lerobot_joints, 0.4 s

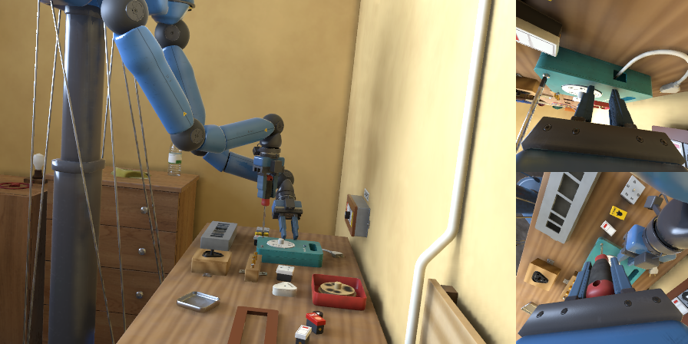R joints -47 29 74 -1 -103 91, 440 170 188, 1 -1 -100, 70 71 0, 33. L joints 16 13 63 46 -80 -100, 528 177 60, 20 -68 -70, 96 28 0, 29. Torso joints 830. Base. Camera 576 -1520 489, -10 99 -14, 99 11 9
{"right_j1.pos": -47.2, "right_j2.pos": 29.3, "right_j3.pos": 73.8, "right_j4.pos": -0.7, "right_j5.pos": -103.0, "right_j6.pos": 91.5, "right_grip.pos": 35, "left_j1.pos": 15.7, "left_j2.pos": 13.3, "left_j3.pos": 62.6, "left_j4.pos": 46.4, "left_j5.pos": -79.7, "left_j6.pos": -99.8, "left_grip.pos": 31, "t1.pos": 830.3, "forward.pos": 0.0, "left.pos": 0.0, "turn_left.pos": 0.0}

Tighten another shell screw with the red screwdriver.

{"right_j1.pos": -47.0, "right_j2.pos": 29.0, "right_j3.pos": 74.1, "right_j4.pos": -0.5, "right_j5.pos": -102.6, "right_j6.pos": 38.2, "right_grip.pos": 0, "left_j1.pos": 15.7, "left_j2.pos": 13.3, "left_j3.pos": 62.3, "left_j4.pos": 46.2, "left_j5.pos": -79.4, "left_j6.pos": -99.9, "left_grip.pos": 31, "t1.pos": 830.2, "forward.pos": 0.0, "left.pos": 0.1, "turn_left.pos": 0.0}
